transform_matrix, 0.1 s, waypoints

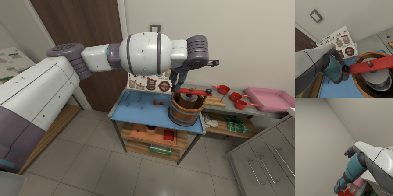R 458 -625 472, 94 29 -19, 34 -89 30, 119, tips 21 -14 152, 30 130 154, 6 130 155. L 711 -62 248, 1 4 -100, -95 -31 -2, 16, tips 22 -32 153, 24 -81 155, 9 -56 80. Base. Head 10 43. Camera 221 14 586, 72 13 -68, 17 -99 0
right matrix: 0.080 0.341 0.937 0.458 0.347 -0.890 0.295 -0.625 0.935 0.302 -0.189 0.472; gripper: 0.119; thumb: 0.021 -0.014 0.152; index: 0.030 0.130 0.154; middle: 0.006 0.130 0.155
left matrix: 0.306 -0.952 0.007 0.711 -0.951 -0.306 0.040 -0.062 -0.035 -0.019 -0.999 0.248; gripper: 0.016; thumb: 0.022 -0.032 0.153; index: 0.024 -0.081 0.155; middle: 0.009 -0.056 0.080
base: 0.000 0.000 0.000
head: 0.171 0.748

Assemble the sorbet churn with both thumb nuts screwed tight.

right matrix: 0.082 0.342 0.936 0.459 0.348 -0.890 0.294 -0.625 0.934 0.301 -0.192 0.471
left matrix: 0.306 -0.952 0.006 0.711 -0.952 -0.305 0.035 -0.062 -0.032 -0.016 -0.999 0.249; gripper: 0.021; thumb: 0.022 -0.029 0.153; index: 0.024 -0.084 0.155; middle: 0.009 -0.056 0.083
head: 0.161 0.747
